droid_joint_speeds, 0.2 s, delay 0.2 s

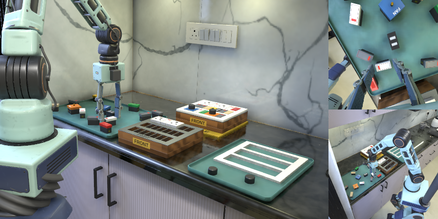R joints -20 24 -36 120 21 42 99, 428 -75 49, 0 0 -100, 78 -62 0, 56. Torso joints 333. Base. Camera -719 -489 421, 94 18 -28, 19 -98 3

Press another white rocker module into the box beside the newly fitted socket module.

[0.00, 0.00, 0.00, 0.00, 0.00, 0.00, 0.00, 0.74, 0.000, 0.000, 0.000, 0.00]
